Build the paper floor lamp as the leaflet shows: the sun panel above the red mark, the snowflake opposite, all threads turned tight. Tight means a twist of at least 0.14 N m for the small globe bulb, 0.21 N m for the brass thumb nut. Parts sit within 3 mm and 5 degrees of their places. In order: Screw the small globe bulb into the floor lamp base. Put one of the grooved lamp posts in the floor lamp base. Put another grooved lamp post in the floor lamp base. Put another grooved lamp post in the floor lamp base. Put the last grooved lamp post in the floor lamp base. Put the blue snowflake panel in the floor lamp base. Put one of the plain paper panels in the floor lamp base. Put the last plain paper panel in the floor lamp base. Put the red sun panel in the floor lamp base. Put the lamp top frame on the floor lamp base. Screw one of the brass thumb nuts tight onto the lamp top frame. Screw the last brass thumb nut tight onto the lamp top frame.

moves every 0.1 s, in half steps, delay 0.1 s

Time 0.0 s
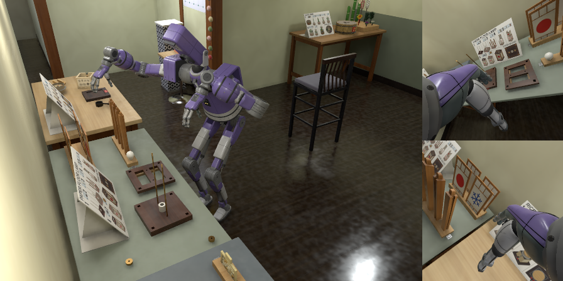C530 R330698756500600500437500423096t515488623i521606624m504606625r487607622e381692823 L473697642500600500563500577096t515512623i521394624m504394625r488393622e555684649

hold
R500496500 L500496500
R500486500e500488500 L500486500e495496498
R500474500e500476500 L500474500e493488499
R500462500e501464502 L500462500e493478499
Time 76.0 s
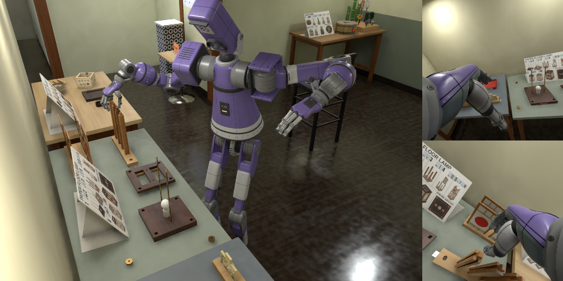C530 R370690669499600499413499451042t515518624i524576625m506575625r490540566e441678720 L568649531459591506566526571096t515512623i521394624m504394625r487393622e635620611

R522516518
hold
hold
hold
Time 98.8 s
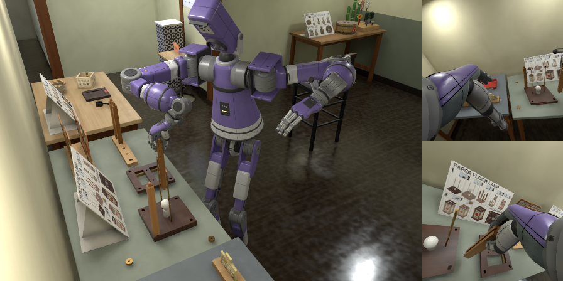C530 R445699576498600498400498495018t515529624i523563626m506563625r490543555e413633617 L567649531459591506566526571096t515512623i521394624m504394625r487393622e635620611

R546508475499454498500e524458472
R524512490499452498500e503474501
R511522499499458498500e490498512
R507524501499468498500
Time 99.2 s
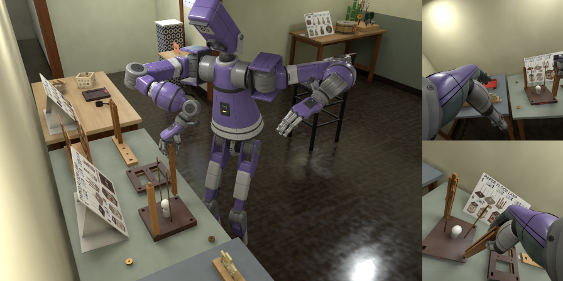C530 R454701572499600498407498463018t515529624i523563626m506563625r490543555e415628615 L568649531459591506566526571096t515512623i521394624m504394625r487393622e635620611

R505520502
R502504499500496500500
hold
hold
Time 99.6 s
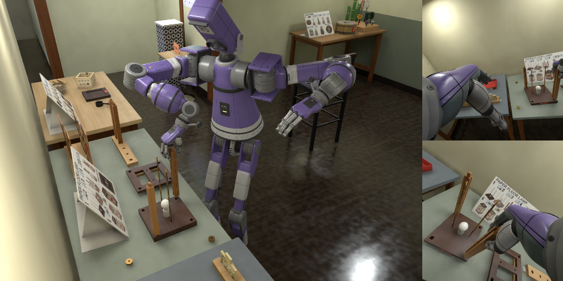C530 R455705571500600498412499453018t515529624i523563626m506563625r490543555e415629615 L568649531459591506566526571096t515512623i521394624m504394625r487393622e635620611

hold
R497504499
R497510499
R499512498
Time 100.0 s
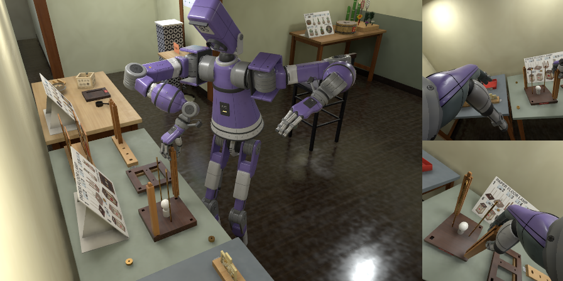C530 R454705571500600498412499453018t515529624i523563626m506563625r490543555e415629615 L567649531459591506566526571096t515512623i521394624m504394625r487393622e635620611

R500510500
R500508500
hold
R498506501501500502500
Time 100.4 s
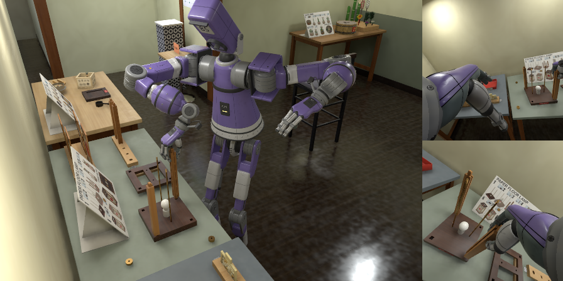C530 R454706571500600497412498453018t515530624i523563626m506563625r490543555e415630615 L568649531459591506566526571096t515512623i521394624m504394625r487393622e635620611

R499506503
hold
hold
R500500500500500500500
R499492498
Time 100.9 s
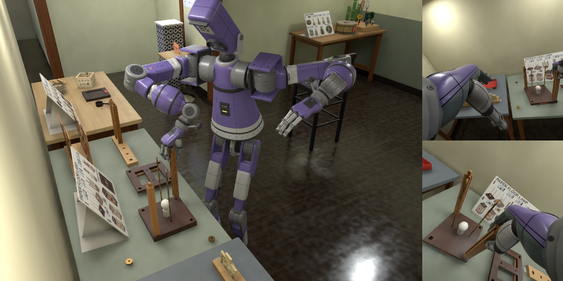C530 R454706571499600497412498453018t515529624i523563626m506563625r490543555e415630615 L568649531459591506566526571096t515512623i521394624m504394625r487393622e635620611

hold
hold
hold
R501502502
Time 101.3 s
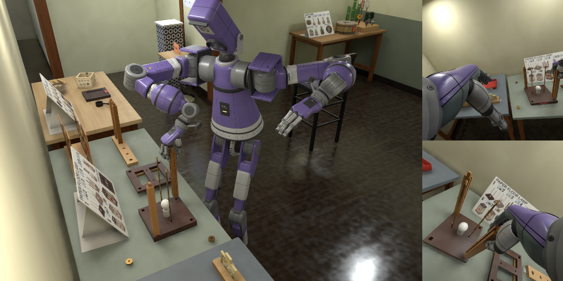C530 R454705571499600497412498453018t515529624i523563626m506563625r490543555e415630615 L567649531459591506566526571096t515512623i521394624m504394625r487393622e635620611

R501504502499500498500
R501506502
R501508502
hold
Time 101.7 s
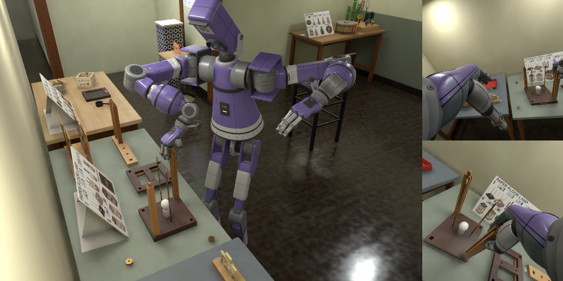C530 R454706571500600497412498453018t515529624i523563626m506563625r490543555e415630615 L567649531459591506566526571096t515512623i521394624m504394625r487393622e635620611

hold
hold
R500506500
R500512500t502522492
R500516500
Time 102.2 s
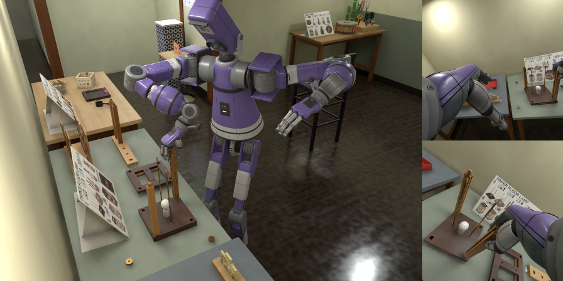C530 R454708571500600497412498453018t515529624i523562626m506563625r490543555e415632615 L567649531459591506566526571096t515512623i521394624m504394625r487393622e635620611

R500514500
R500510500
hold
R500500500
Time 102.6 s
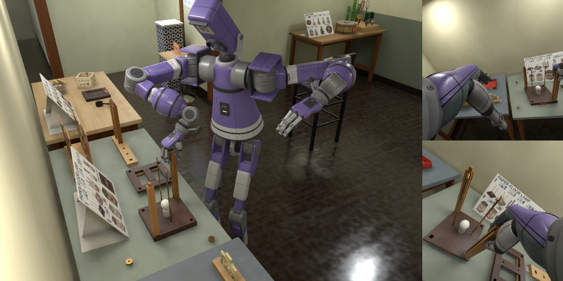C530 R454710571500600497412498453018t514529624i523562626m506563625r490543555e415633615 L567649531459591506566526571096t515512623i521394624m504394625r487393622e635620611

Re504494498
hold
hold
Rt502517495i499489496m500493497
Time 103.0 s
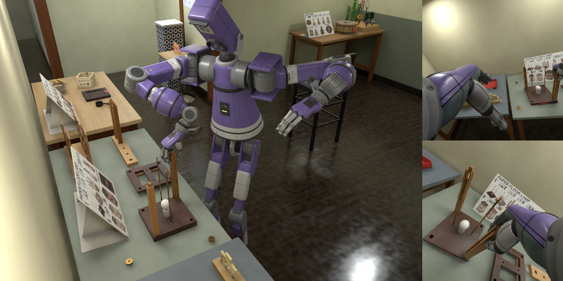C530 R454710571500600497412498453018t514529624i523562626m506563625r490543555e415632615 L567649531459591506566526571096t515512623i521394624m504394625r487393622e635620611

R500498500t501506499i500496499m500498499
Rt500499500i500501500m500501500
Rt500499500i500502500m500501500
Rt500499500i499502500m500502500
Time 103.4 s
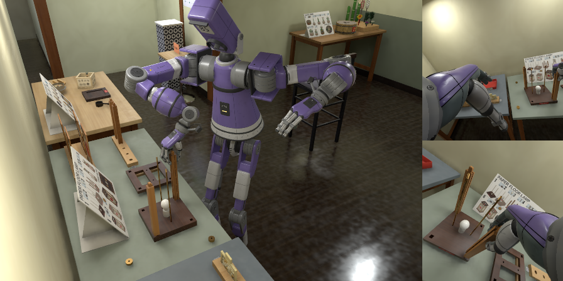C530 R454710571500600497412498453021t514527624i523563626m506564625r490543555e415632615 L567649531459591506566526571096t515512623i521394624m504394625r487393622e635620611

R500496500t500501500i499500500m500499500
R500476500t500498500i500503500m500503500
R500454500i500504500r500499502
R500440500t501492500i501509500m500508500r500498505
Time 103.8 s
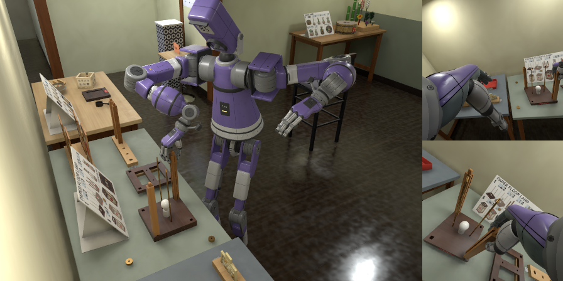C530 R454705571500600497412498453026t514526624i523567626m506567625r490543555e415629615 L567649531459591506566526571096t515512623i521394624m504394625r487393622e635620611

R496434502t501498500i501503500m500502500e494456514
R481428507t501495500i501506500m500506500r500499505e484448530
R462424517r500499506e470450553
R441428525e460456578
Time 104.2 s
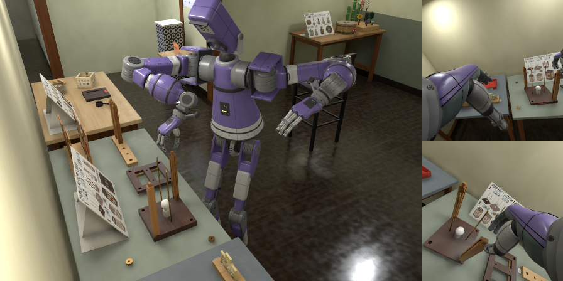C530 R450690573500600497412498453038t515521624i524574626m506573625r490541562e411620622 L568649531458591506566526571096t515512623i521394624m504394625r487393622e635620611

R424428531e455462598
R419432534r500500502e460470607
R419436536e467482608
R418430537e474486614
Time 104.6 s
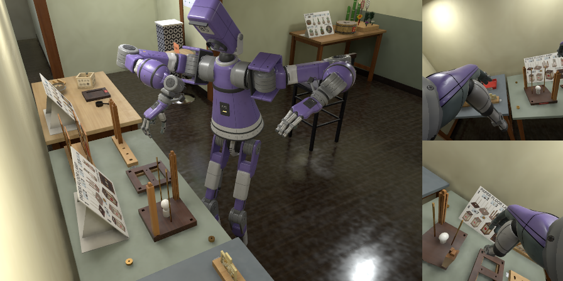C530 R433675580500600497412498453040t515519624i524575626m506575625r490540566e402613645 L567649531458591506566526571096t515512623i521394624m504394625r487393622e635620611

R416436542e482498612
R418442550e486512612
R421450557e495518607
R421458566503500501500
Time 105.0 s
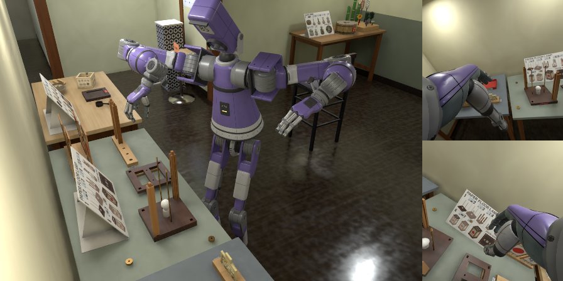C530 R416662591500600497412499453040t515519624i524575626m506575625r490540566e399615670 L567649531459591506566526571096t515512623i521394624m504394625r487393622e635620611

R424462571
R426472579
R429478587
R434486591
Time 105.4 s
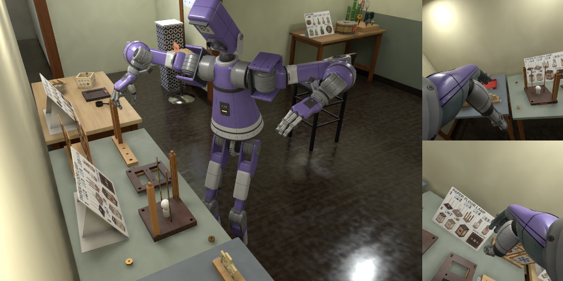C530 R400655608500600498412499453040t515519624i524575626m506575625r490540566e403625693 L567649531458591506566526571096t515512623i521394624m504394625r487393622e635620611

R438492591t500499500
R441496592502500499500
R444498595e545564563
R443500597e544564556
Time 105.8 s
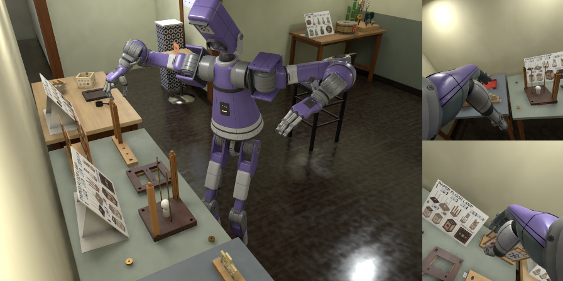C530 R387654629500600498412499453041t515519624i524575626m506575625r490540566e411639710 L567649531458591506566526571096t515512623i521394624m504394625r487393622e635620611

R444502595e544554547
R444508599503500501500e546550542
R448514597e544548534
R452526597e546546530
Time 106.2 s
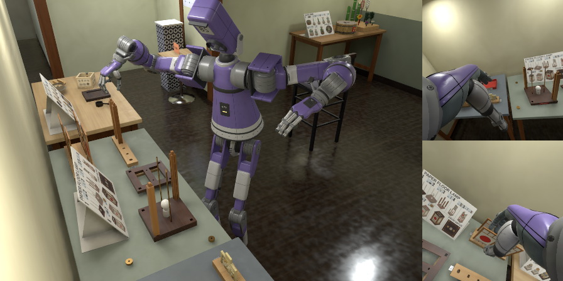C530 R375656650500600498412500453041t515519624i524575626m506575625r490540566e421651719 L568649531459591506566526571096t515512623i521394624m504394625r487393622e634620611

R456534596e547544528
R459542597e553540530
R464554594e549538522
R469556589e547536519
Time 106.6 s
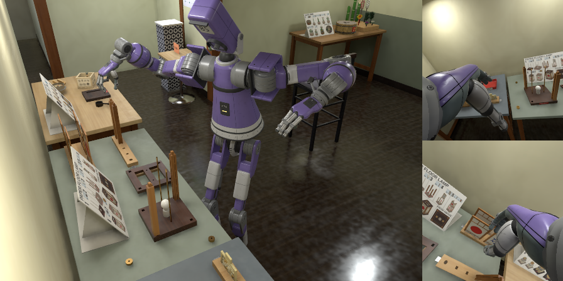C530 R367665671500600498412500452041t515519624i524575626m506575625r490540566e432660724 L568649531459591506566526571096t515512623i521394624m504394625r487393622e635620611

R473564585e546530517
R478568582503500501500e545530514
R480572581e540528509
R481574579e537526506
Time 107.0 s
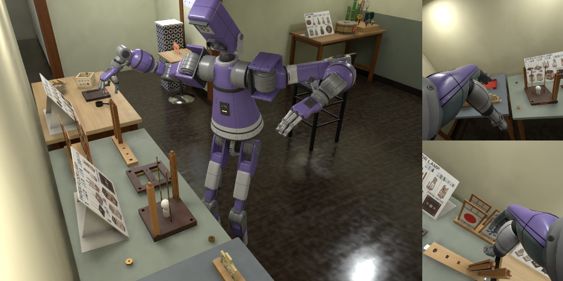C530 R362677687501600499412500452041t515519624i524575626m506575625r490540566e439665727 L567649531459591506566526571096t515512623i521394624m504394625r487393622e635620611

R483570578e533524504
R486560563
R490544547
R495524525
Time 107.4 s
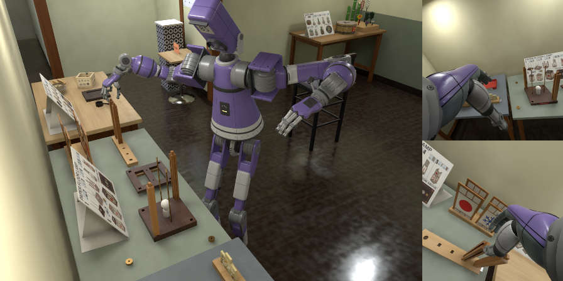C530 R359691702500600499412500452041t515519624i524575626m506575625r490540566e446670727 L568649531459591506566526571096t515512623i521394624m504394625r487393622e635620611

R497506508
hold
hold
hold
R500522500t500501500i500499500m500499500
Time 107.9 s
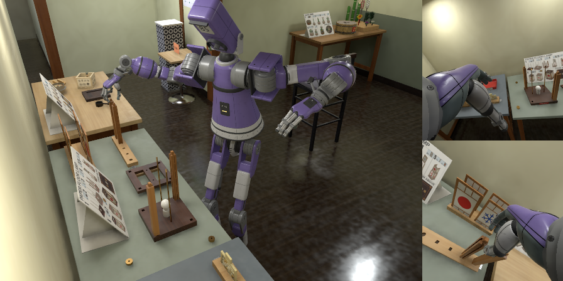C530 R358693704500600500412500452041t515519624i524575626m506575625r490540566e447670728 L567649531459591506566526571096t515512623i521394624m504394625r487393622e635620611

R499544498t500503500i500497500m500497500
R499558498t500504500m500498500
R499560498t501509499i499495499m500496499r500500498
R502560499t500499500i500498500m500499500r500500499e516502505
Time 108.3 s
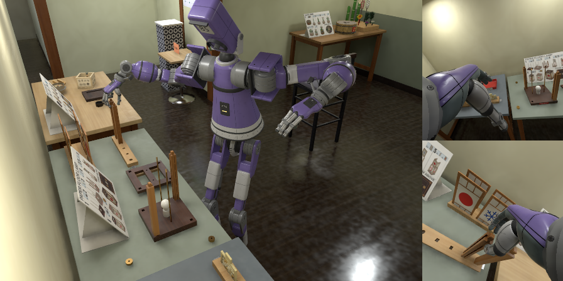C530 R358703704500600500412500452036t515521624i524572626m506572625r490540566e448672727 L567649531459591506566526571096t515512623i521394624m504394625r487393622e635620611

R502550499t500504499i500496499m500497499e513490512
R501530502t499499500i500498500m500499500r500500501
Rt500503500i500495500m500496500
Rt500502501
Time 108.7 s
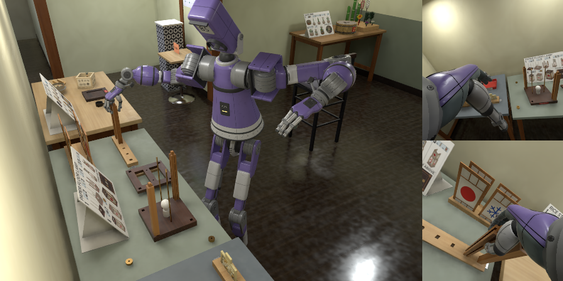C530 R358711704500600500412500452029t515525624i524568625m506570625r490540565e450672728 L567649531459591506566526571096t515512623i521394624m504394625r487393622e635620611

Rt500503500i500496500m500496500
Rt500503500i500495500m500496500
Rt500504500i500495500m500496500
Ri500495500m500496500
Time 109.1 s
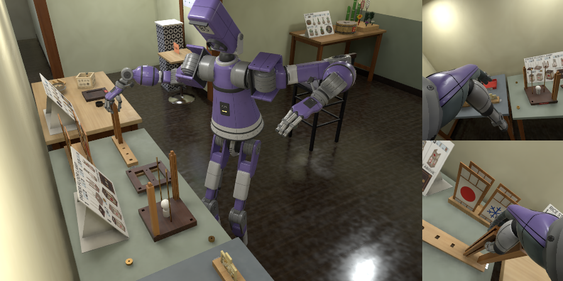C530 R358711704500600500412500452022t515527624i524563626m506565625r490540566e450672728 L567649531459591506566526571096t515512623i521394624m504394625r487393622e635620611

Rt500499500i500500499m500496500
Rt500504499i499497499m500499500
Rt501512497i499494498m500497498r500500498
R500498500t502519495i499491498m500495497r500500497
R500492500t502520494i499490497m500493497
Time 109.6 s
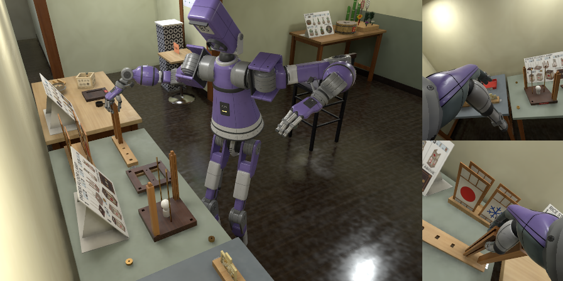C530 R358711704500600500412500452019t515528624i524562625m506563625r490540565e450672728 L567649531459591506566526571096t515512623i521394624m504394625r487393622e635620611

R500486500m500492497r500500497
R500480500i498489497r500500497
R500474500
R500468500m499492497r500500497
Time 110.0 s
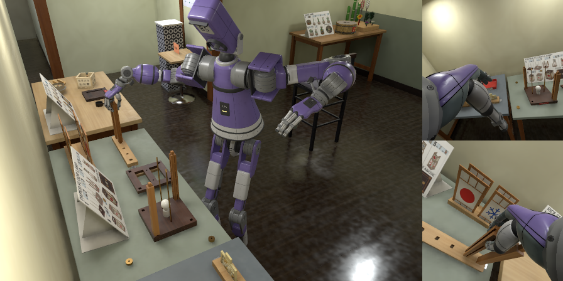C530 R358708704500600500412500452018t515529624i524561626m507563625r490540561e450671729 L567649531459591506566526571096t515512623i521394624m504394625r487393622e635620611

R500464500
R501466497
R500480500r500501498
R500494500
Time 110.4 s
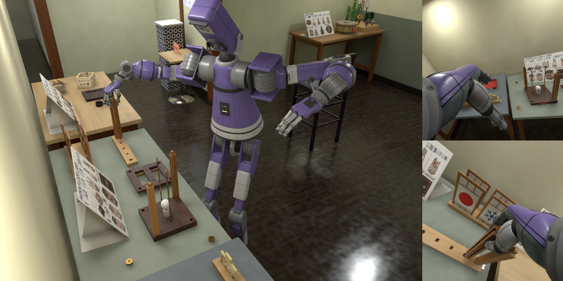C530 R358701703500600500412500452018t515529624i524561626m506563625r490540559e449668730 L567649531459591506566526571096t515512623i521394624m504394625r487393622e635620611

hold
Rr500501499
R500500496
R505500473
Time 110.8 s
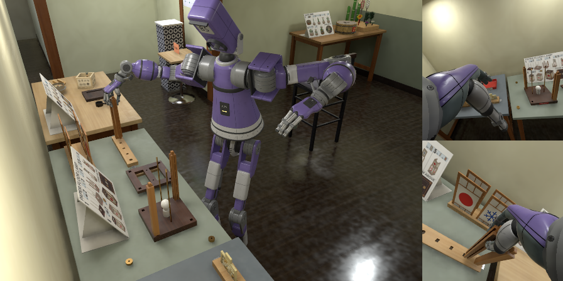C530 R358701703500600500412500452018t515529624i524561626m506563625r490542557e449668730 L567649531459591506566526571096t515512623i521394624m504394625r487393622e635620611

R509500446r500501499e496510493
R514500421e494510492
R517500404500502500500e486508489
R518500393e478506487
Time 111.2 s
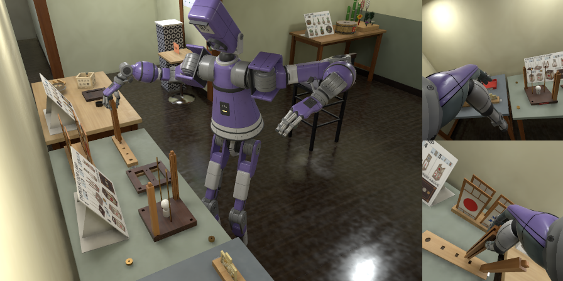C530 R361701688500600500412500453018t515529624i524561626m506563625r490543556e448670728 L567650531459591506566525571096t515512623i521394624m504394625r487393622e635620610

R519498390e471506483
R519500390e462488487
R519500390e455474491
R519500390497502499500
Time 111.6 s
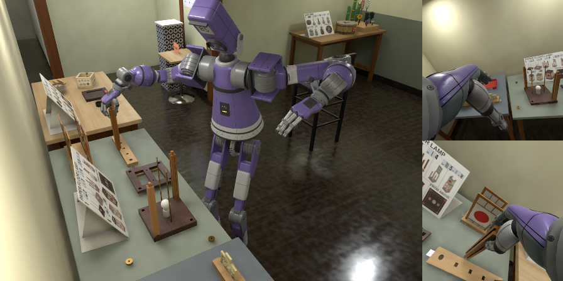C530 R364701667500600500412500453018t515529624i524561626m506563625r490543556e442669726 L567649531459591506566526571096t515512623i521394624m504394625r487393622e635620611

R521500389
R522498391e433456473
R524498392498500501500e422426469
R529500396e420412460
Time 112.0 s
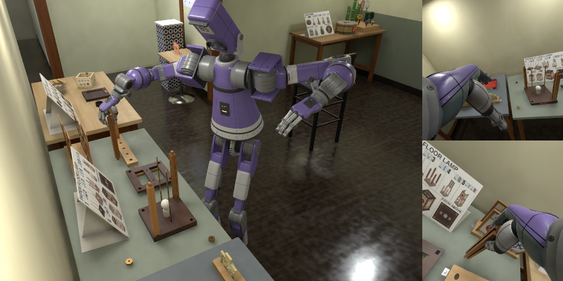C530 R369701640500600499411499454018t515529624i524561626m506563625r490543556e425657720 L567649531459591505566526571096t515512623i521394624m504394625r487393622e635620611

R534502398e419406444
R537500399497502499500e421408423
R542500396
R547498396
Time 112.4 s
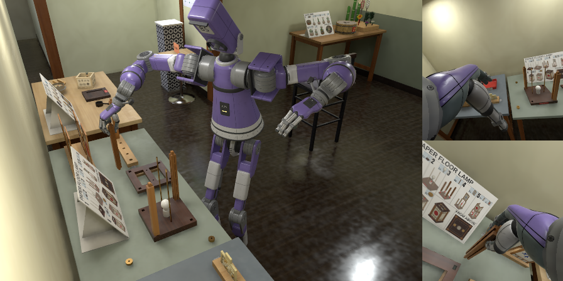C530 R377701618500600498411499455018t515529624i524561626m506563625r490543556e408638704 L567649531459591505566526571096t515512623i521394624m504394625r487393622e635620611

R548502400500502500500e452460390
R553500404e462476392
R560502405497500499500e472482389
R558496406e481480391
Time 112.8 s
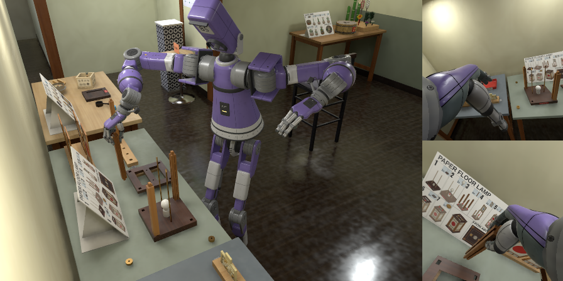C530 R387701599500600498410499455018t515529624i524561626m506563625r490543556e400632686 L567649531459591506566526571096t515512623i521394624m504394625r487393622e635620611

R560500410500502500500e490484386
R563498406e498484380
R562502409t503518495i498489496e507490385
R562500409497500499500e516496389
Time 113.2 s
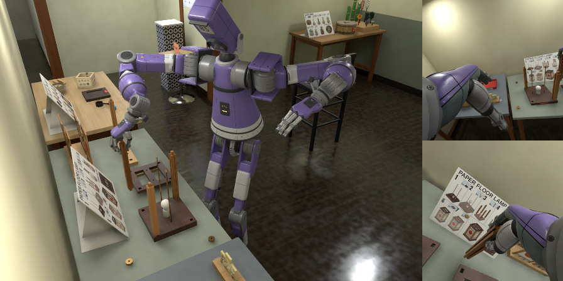C530 R400702579500600498410499456018t515529624i524561626m506563625r490543556e397628661 L567649531459591506566525571096t515512623i521394624m504394625r487393622e635620611

R562498409e525496394
R559500412498502501500
R558502415
R544514436
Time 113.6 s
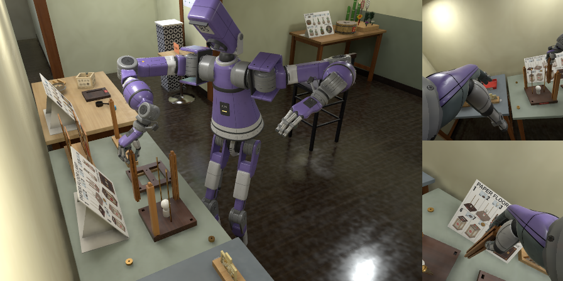C530 R415702557500600497410498457018t515529624i524561626m506562625r490543556e404628632 L567649531459591506566526571096t515512623i521394624m504394625r487393622e635620611

R527524460
R512516483
R503504496
hold
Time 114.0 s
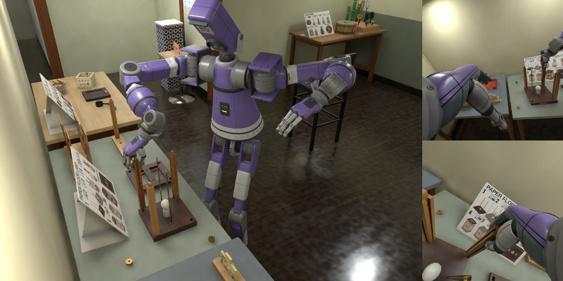C530 R418705551500600497410498457018t515529624i524561626m506562625r490543556e407631626 L567649531459591506566526571096t515512623i521394624m504394625r487393622e635620611

hold
hold
R498504501
R496508502501498497500
R498510501
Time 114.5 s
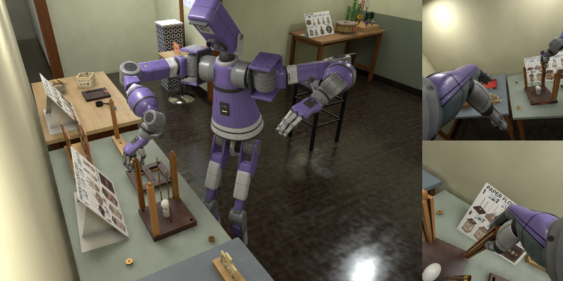C530 R418705551500600496410498457018t515529624i524561626m506562625r490543556e407631626 L567649531459591506566526571096t515512623i521394624m504394625r487393622e635620611

R500510500e503498496
R500506500
hold
hold
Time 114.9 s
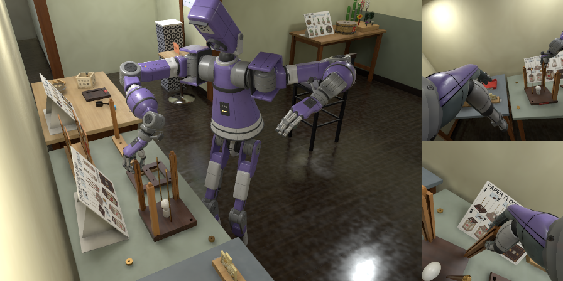C530 R418707552501600497410499456018t515529624i524561626m506562625r490543556e407631626 L567649531459591506566526571096t515512623i521394624m504394625r487393622e635620611

R500500500
hold
R500506500
R500512500
R500516500
R500514500
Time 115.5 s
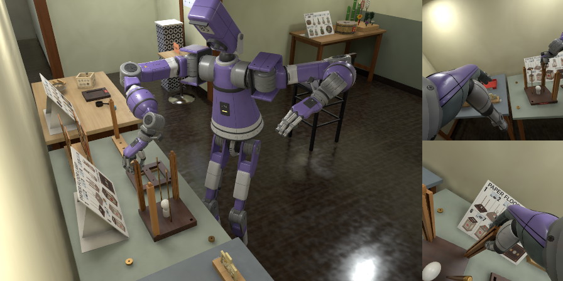C530 R418709552501600497410499456018t515529624i524561626m506562625r490543556e407632626 L567649531459591506566526571096t515512623i521394624m504394625r487393622e635620611

R500508500
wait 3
Rt502510498i499495499m500496499
Rt500501500i500500501m500500501
R500500500t500499500i500501500m500501500
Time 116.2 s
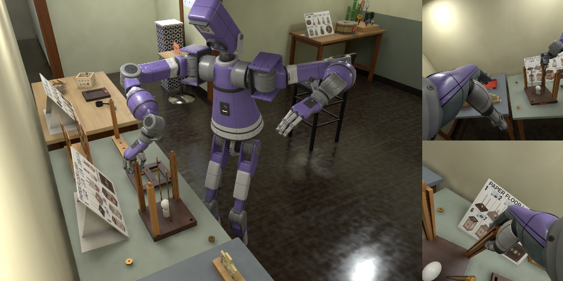C530 R418710551501600497410499456020t515528625i524562627m506563626r490543556e407633626 L568649531459591506566526571096t515512623i521394624m504394625r487393622e635620611

Rt500499500i500501500m500502500
Rt500498500i500502499m500502499
R498498501t500502500i500499500m500499500
R500478500t500496500i500505500m500504500
R500456500t500498500i500505500m500502500r500499503
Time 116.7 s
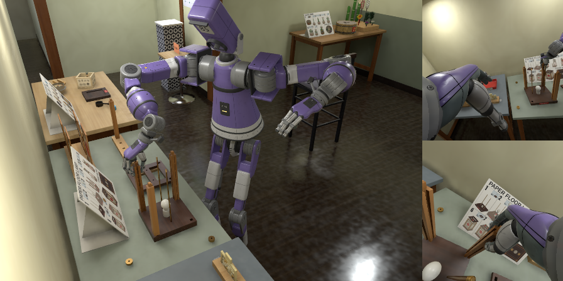C530 R418710552501600497410500456022t515526625i524563626m506564625r490543556e407632626 L567649531459591506566526571096t515512623i521394624m504394625r487393622e635620611

R500442500t500492499i500510499m500508500r500499505
R497436504t500500499i500502499m500501500r500497506e496462511
R484432512t500496500i500505500m500506501r500498506
R469436527i500503500m500504500r500499505
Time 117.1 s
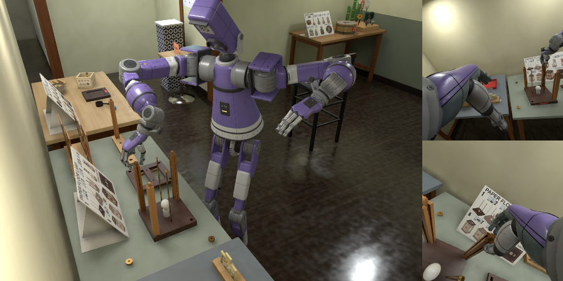C530 R418699552501600496410499456034t515521624i524571625m506570625r490541560e406627628 L567649531459591506566526571096t515512623i521394624m504394625r487393622e635620611

R449444546502500499500
R434454560r500500502
R427458568e473486594
R427462570e480488595
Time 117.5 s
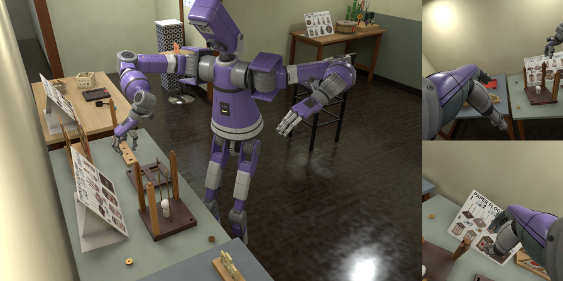C530 R406685563501600497410500456039t515519625i524574625m506574625r490540565e400621647 L567649531458591506566526571096t515512623i521394624m504394625r487393622e635620611

R435468575e486496597
R440474581501498502500i500501500m500501500e490506601
R443484591e496516605
R447488596
